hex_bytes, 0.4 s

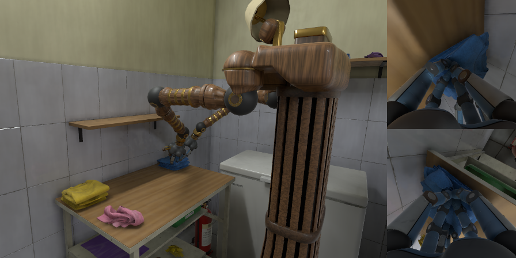R -84 521 1725, -53 84 12, 40 37 -84, 3, tips 0 -10 180, 13 0 181, -2 13 181, -9 0 180. L -138 521 1596, -28 85 45, -93 -36 10, 0, tips 0 7 183, 13 1 182, -2 -12 180, -11 -1 184. Base. Camera 592, 0 17 98, 100 -3 0

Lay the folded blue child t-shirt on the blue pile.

8178217F97EF804805FFF8008008008008008008008008008008008008107D37F6800800800FFF800800800800800800800800800800800800800800800
